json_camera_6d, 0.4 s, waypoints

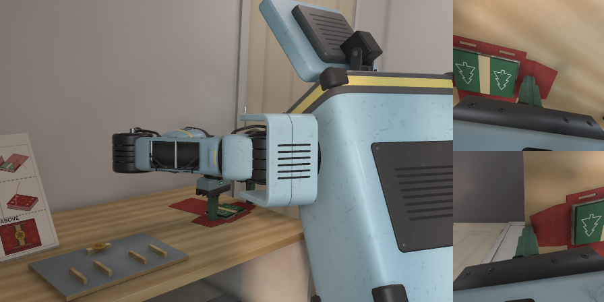R 80 167 1507, -3 98 19, -55 14 -82, 0. L -42 194 1326, -5 98 18, -55 13 -82, 0. Base. Camera 450, 4 -98 -18
{"right": {"position": [0.080, 0.167, 1.507], "rotation": [0.835, 0.132, -0.534, -0.550, 0.144, -0.823], "gripper": 0.000}, "left": {"position": [-0.042, 0.194, 1.326], "rotation": [0.832, 0.141, -0.537, -0.553, 0.128, -0.823], "gripper": 0.000}, "base": [0.000, 0.000, 0.000]}

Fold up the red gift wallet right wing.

{"right": {"position": [0.076, 0.154, 1.500], "rotation": [0.836, 0.130, -0.533, -0.547, 0.138, -0.826], "gripper": 0.000}, "left": {"position": [-0.041, 0.201, 1.329], "rotation": [0.830, 0.140, -0.540, -0.556, 0.132, -0.821], "gripper": 0.000}, "base": [0.000, 0.000, 0.000]}
